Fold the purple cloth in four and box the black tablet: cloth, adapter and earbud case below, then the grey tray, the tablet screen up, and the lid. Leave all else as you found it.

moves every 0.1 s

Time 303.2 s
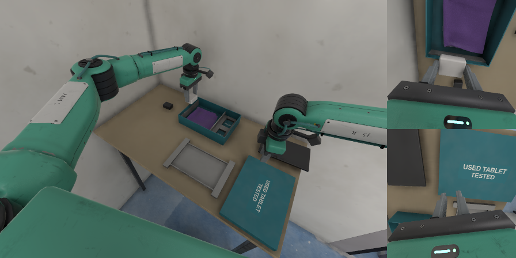C548 R560623328500600501470501405021e636552277 L499626416500600500441500419055e429561352 E517548

L547498472e526501502
L547499472e529503502
L547498472500499500500e530502500
L547499472e532502499
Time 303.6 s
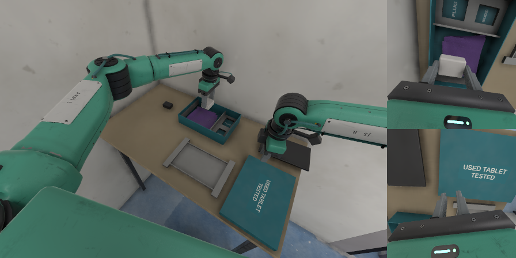C548 R560622328500600501470500405021e636551276 L519625404500600500442500419055e440560352 E517548

L547498473e535502498
L546500473e536503497
L543501474e535502496
L531507480
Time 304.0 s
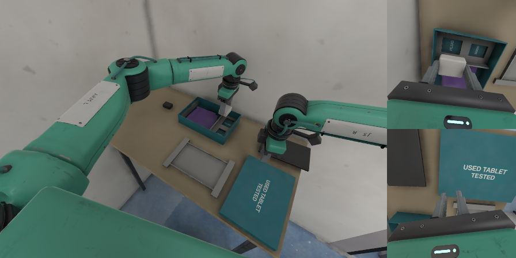C548 R559622328500600501470500405021e635551277 L538626393500600500442500419055e453561351 E517548

L519509488
L507508494
hold
hold
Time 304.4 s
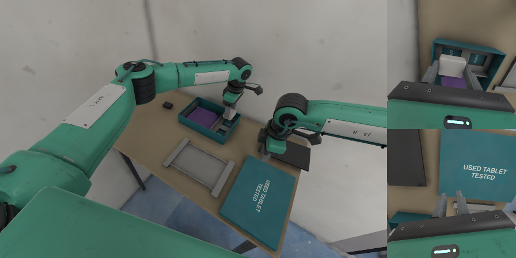C548 R559622328500600501470501405021e636551277 L541629391500600500442500419055e457562350 E517548

L499498499
L499500499
L500508499
L500518500
L500523500
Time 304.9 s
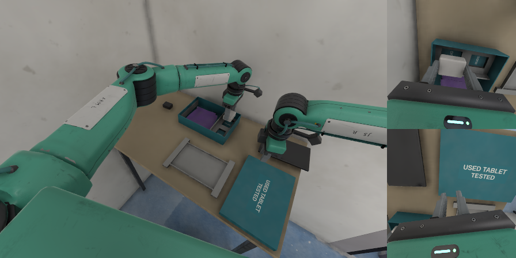C548 R559622328500600501470501405021e636551277 L541633391500600500442500419055e458565350 E517548

L499523499
L499517499
L499511499
L499508499
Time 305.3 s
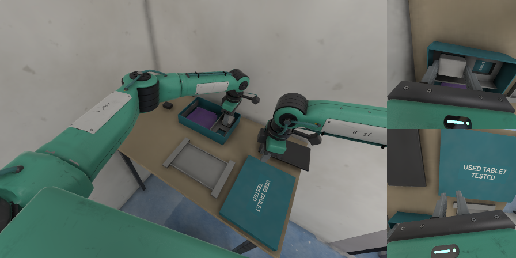C548 R559622328500600501470501405021e636551277 L542641391500600500442500419055e459569349 E517548

L499507499
L499504499
hold
hold
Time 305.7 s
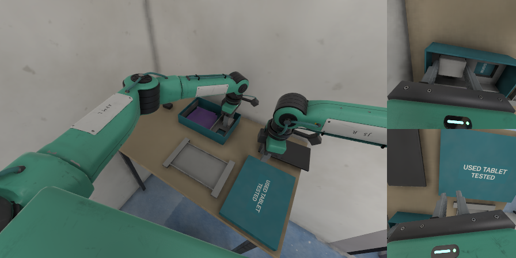C548 R559622328500600501470501405021e636551277 L542644391500600500442500419055e460571349 E517548

L499499499500499500510
L499499499500499500504
hold
hold
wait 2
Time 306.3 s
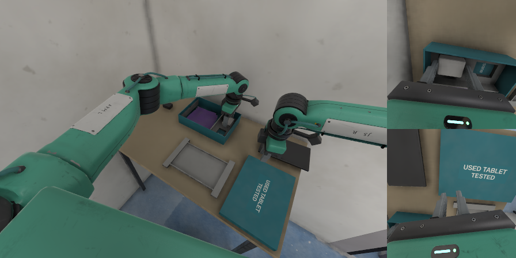C548 R559622328500600501470501405021e636551277 L542644391500600500442500418059e460571349 E517548

L499486499e503492501
L497473500e497484502
L487465505
L474467509
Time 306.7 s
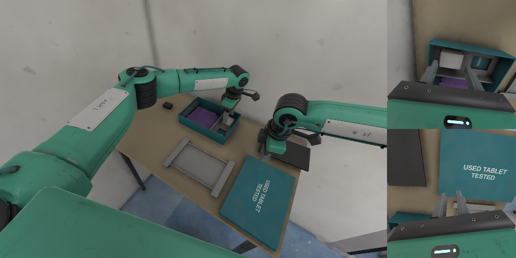C548 R559623328499600501470501405021e635551277 L539635392500600500442500418059e456565350 E517548

L461478516
L451492520
L447499521e463498502
L448499521500499500500e467498501
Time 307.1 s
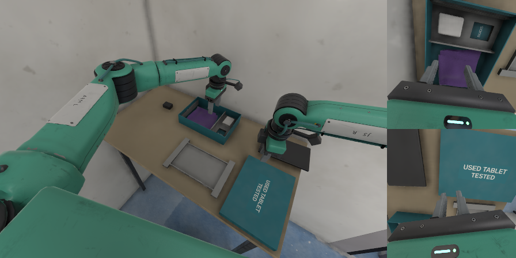C548 R560623328500600501470500405021e636551276 L521630400500600500442500418059e441562352 E517548

L449499521e468499499
L448500521e470501498
L448499521e472501497
L448499521500499500497e475501497
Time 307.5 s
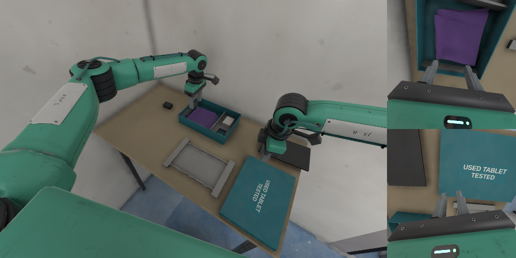C548 R560623328500600501470501405021e636551276 L499630410500600500443500418059e426562351 E517548

L448500521e477502496
L448499521e478501495
L448498521500499500500e482501496
L451499520e487502497
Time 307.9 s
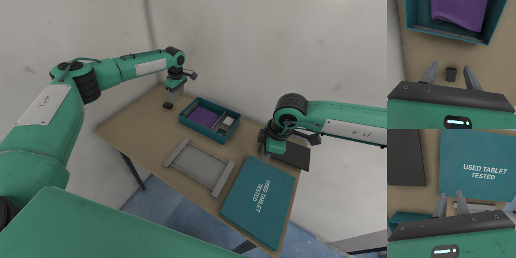C548 R560623328500600501470500405021e636551277 L476630420500600500444500417056e415562349 E517548

L459499517e492500498
L469499512e495501498
L483498506
hold
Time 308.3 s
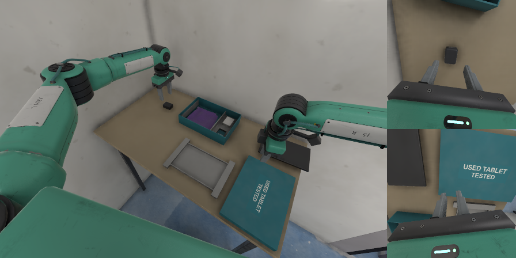C548 R560623328500600501470501405021e636552277 L463630426500600500444500417056e411562348 E517548

hold
hold
hold
hold
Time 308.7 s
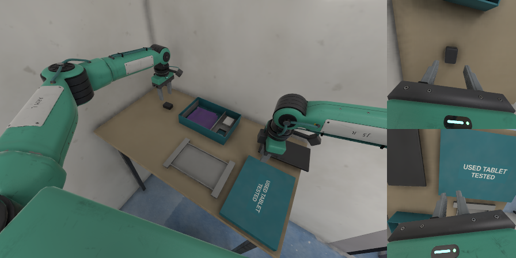C548 R560623328500600501470500405021e636552277 L463630426500600500444500417056e411562348 E517548

L501509499500498500500
L502520498500496500500
L502528498500496500500
L501529499501497500500
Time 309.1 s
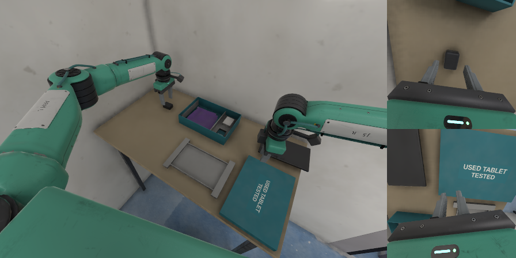C548 R560623328500600501470501405021e636552277 L464639426500600500448500414056e413566348 E517548

L500523499
L500515498
L501506498
hold
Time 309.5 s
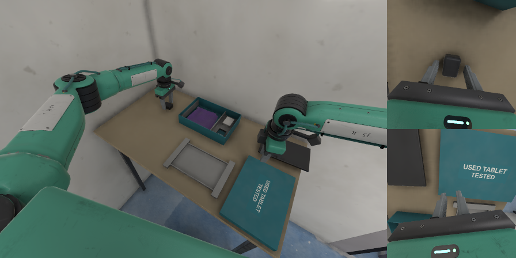C548 R560623328500600501470501405021e636552277 L464645426500600500449500414056e414570348 E517548

L500498499
L500499499500500500460
L500499499500500500460
L500499499500500500460
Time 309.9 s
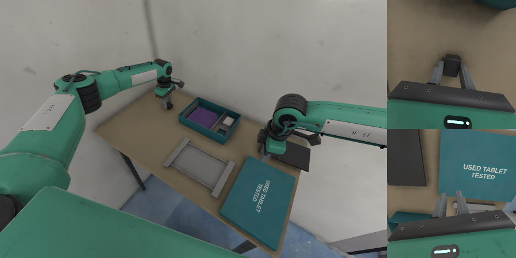C548 R560623328500600501470501405021e636552277 L464646426500600500449500414035e414570348 E517548

L500498499500500500490
L500498498500500500490
L500498498500500500490
hold
L500499499
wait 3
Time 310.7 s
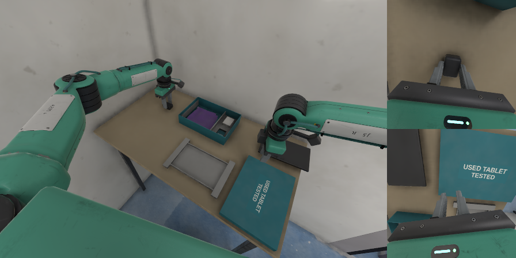C548 R560623328500600501470501405021e636552277 L464646426500600500449500414035e414570348 E517548

L500486499
L501472498e499486502
L504458496e497479501
L509454491500497500500e497480501
